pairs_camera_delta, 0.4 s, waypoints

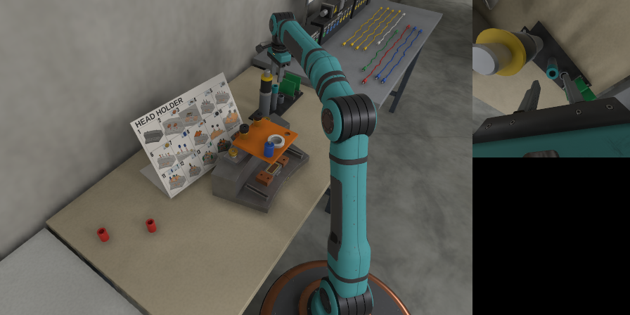R 171 -346 1402, -1 70 72, -41 -66 63, 46. Base. Camera 949, 1 -70 -72

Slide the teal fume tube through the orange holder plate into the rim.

position x=+0 y=+39 z=+44 rotation rx=+0.3 ry=+0.3 rz=+0.3 | base forward=+0 left=+0 turn_left=+0.0
